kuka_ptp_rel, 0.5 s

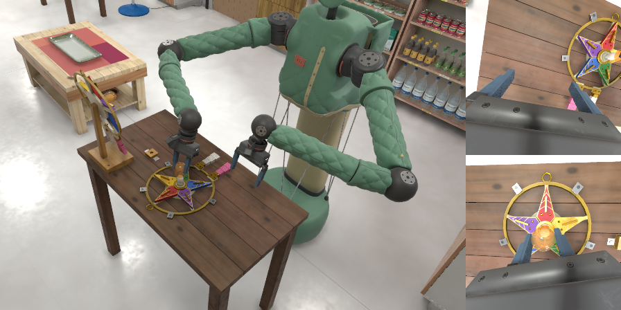R joints 79 31 -86 97 -114 78 52, 855 -32 121, 29 8 -95, 26 -96 0, 43. L joints 65 49 -66 120 -117 94 69, 724 195 176, 28 -2 -96, 9 -100 4, 110. Torso joints 683. Base. Camera 1505 829 1159, -55 -50 -66, -72 69 8

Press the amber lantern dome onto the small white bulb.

R: PTP_REL {A1 -0.16, A2 -0.38, A3 -0.09, A4 -0.42, A5 -0.19, A6 -0.15, A7 0.02}
R: GRIP(37.4)
